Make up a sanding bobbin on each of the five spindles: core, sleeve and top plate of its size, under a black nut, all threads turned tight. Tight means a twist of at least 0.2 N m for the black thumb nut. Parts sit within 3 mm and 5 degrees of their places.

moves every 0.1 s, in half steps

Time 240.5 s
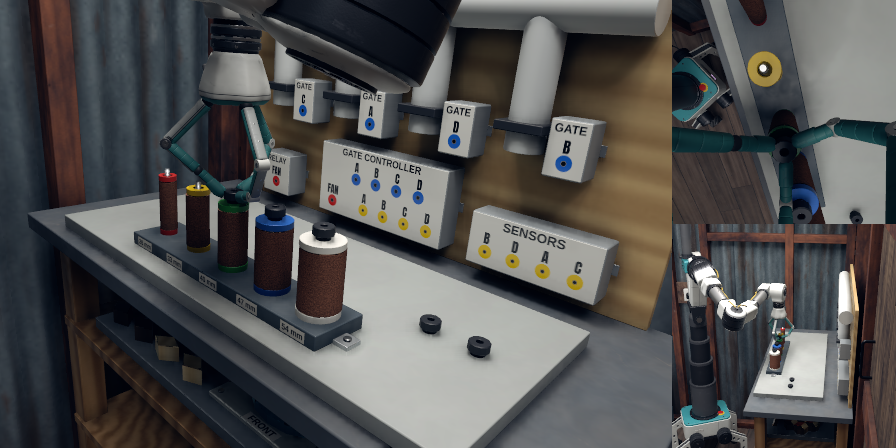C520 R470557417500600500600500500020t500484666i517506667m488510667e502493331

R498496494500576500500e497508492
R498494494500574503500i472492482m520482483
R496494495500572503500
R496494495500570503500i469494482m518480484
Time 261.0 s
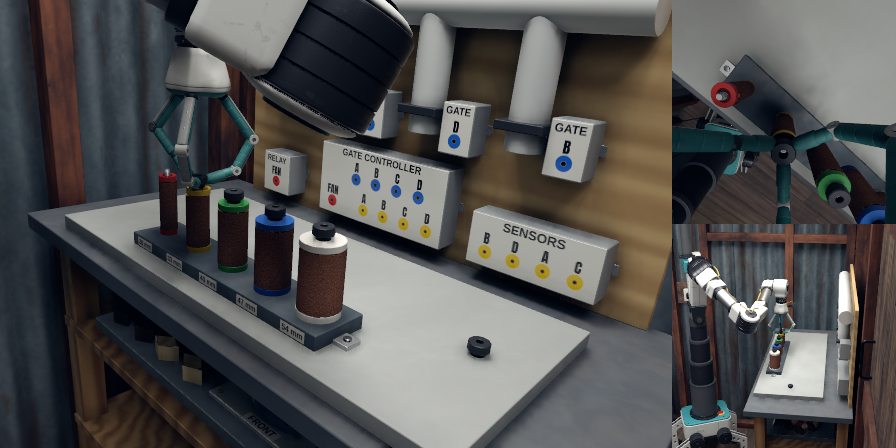C520 R455557432500600500585500447020t500484667i514508667m485508667e497503352

Rt500508496i490496493m510493494
Rt500509496i488495493m511492494
Rt500507497i491496494m509494495
Rt500503499i495498497m505497498
R496496498t500500499i500499500m501500500
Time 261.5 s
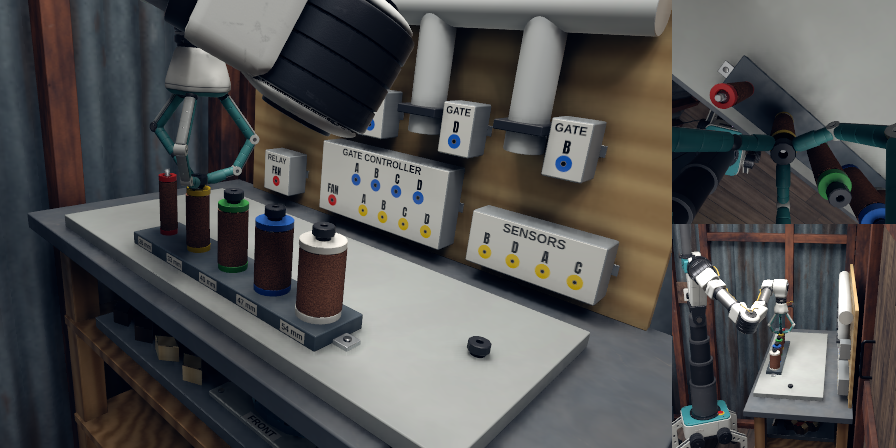C520 R455557432500600500585500447021t500483667i514508667m485508667e497503352

R496496498502486499500t500499500i501500500m500501500
R496498498502466499500t500499500i502501500m499501500
R496498498500432500500t500498500m498501500
R496498498500398500500t500497500i502501500m498501500
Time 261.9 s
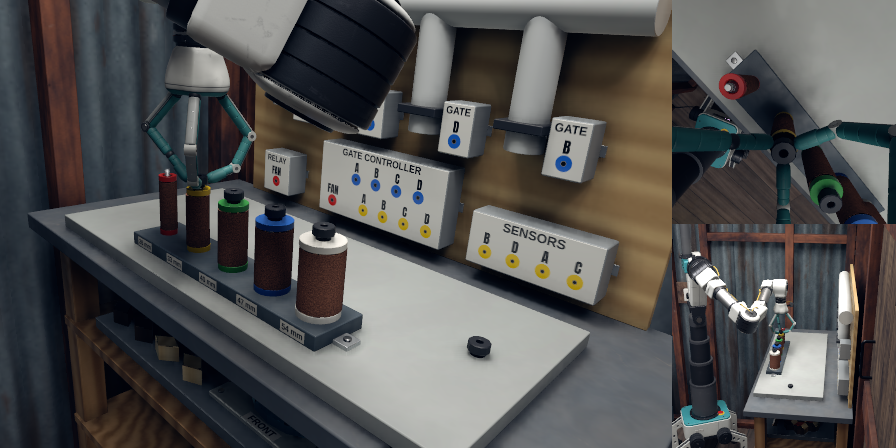C520 R455557431500600500595500468026t500480667i516509667m483509668e497502352

R497496500500370500500t500496500i503502500m497502500
R497496500500356500500t500498500e515470497
R497496500500352500500i503501500
R497498500500352500500
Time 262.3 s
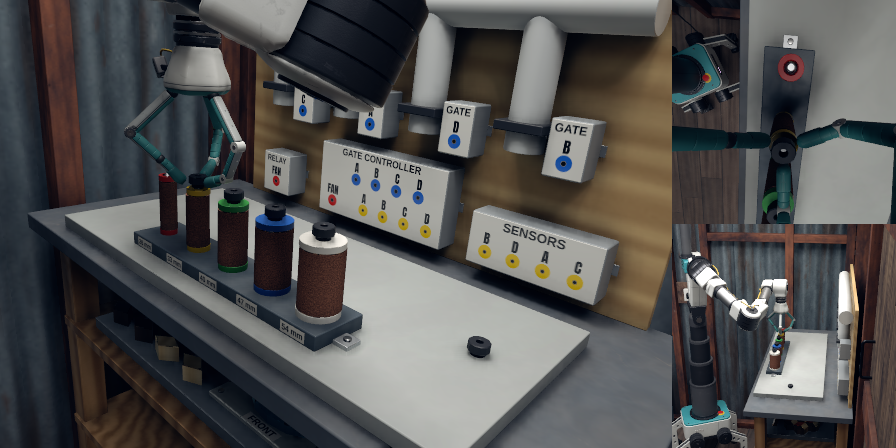C520 R455557432500600500593500536032t500478667i519511667m480511668e499498353

R499498498500352500500
R497498500500352500500t500499500
R496498498500350500500
R496496498500350500500
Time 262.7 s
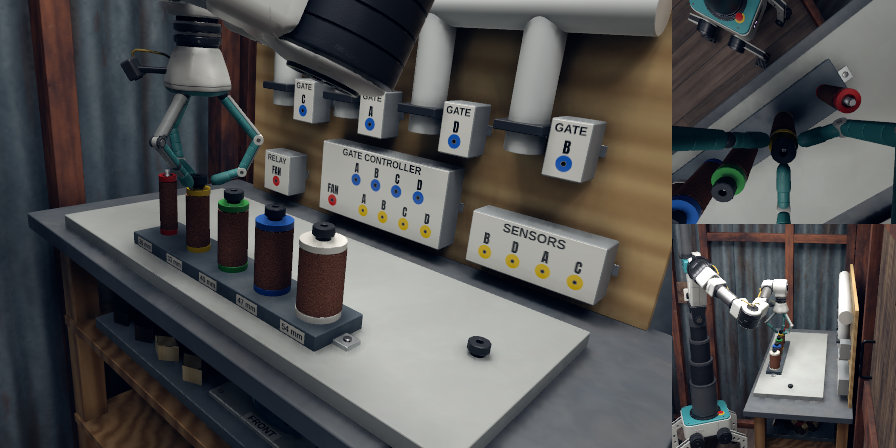C520 R455557432500600500524500597033t500477667i520511667m480511668e500496353

R496496498500350500500
R497498500500352500500
R497498500500352500500
R499498498500352500500
